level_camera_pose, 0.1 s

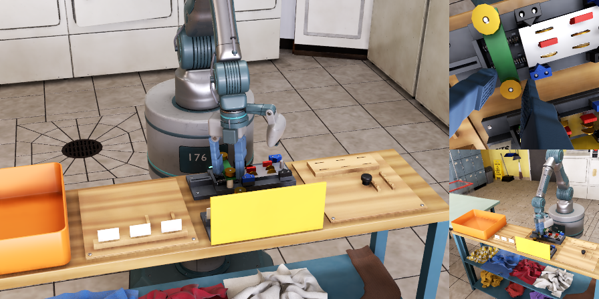R 32 858 1438, 6 100 -2, 95 -7 -31, 38. Base. Camera 1725, 0 48 87, 100 0 0
R508715609506600498595493469038 B500500500

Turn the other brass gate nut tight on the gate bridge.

R508715612507600501598493519038
